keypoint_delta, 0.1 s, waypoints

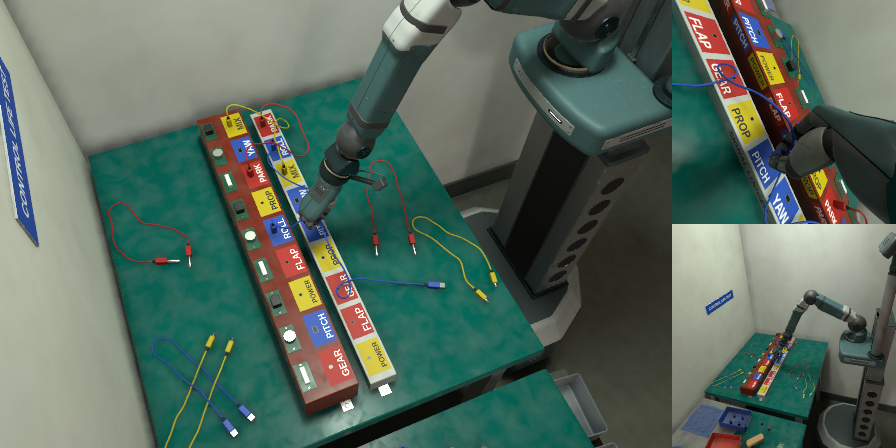R -38 1134 767, -2 97 25, -74 16 -66, 1, tips 16 36 124, 16 59 125, 7 44 66. Base. Camera 1226, 0 83 55, 100 0 0

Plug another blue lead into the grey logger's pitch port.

R479500525517507461519503474t500505499i500495498m500500500 B500500501
